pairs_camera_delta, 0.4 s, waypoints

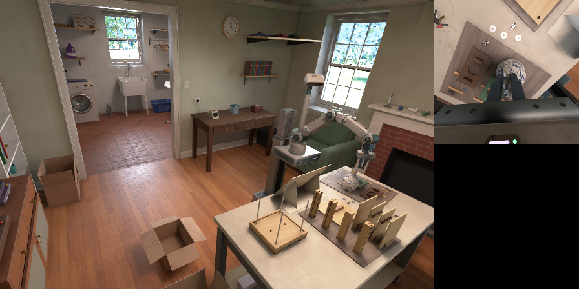R 1055 165 1686, -6 91 41, -96 -17 24, 16. Base. Camera 1062, 5 -91 -42

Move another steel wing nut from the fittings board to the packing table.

position x=-30 y=+46 z=-73 rotation rx=-0.2 ry=+0.1 rz=+0.0 grip=-15
